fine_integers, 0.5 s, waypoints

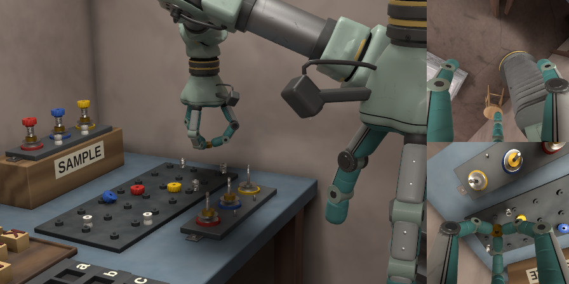R 110 -670 96, 0 -1 -100, 88 -48 1, 16, tips 0 -18 132, 13 8 132, -13 7 132. L 444 86 258, 0 0 -100, 0 -100 0, 142, tips 0 82 147, 71 -41 147, -71 -41 147. Base. Camera 826 362 468, -56 -78 -28, -81 59 -2
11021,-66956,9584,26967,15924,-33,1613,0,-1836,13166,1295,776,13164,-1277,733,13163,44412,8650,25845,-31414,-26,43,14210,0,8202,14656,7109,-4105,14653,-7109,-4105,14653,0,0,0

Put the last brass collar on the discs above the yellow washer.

6485,-59380,8627,23447,20829,-21,127,0,-1262,12847,595,176,12664,-514,356,12703,44431,8637,25840,-31428,-28,41,14210,0,8202,14656,7109,-4105,14653,-7109,-4105,14653,12,5,2
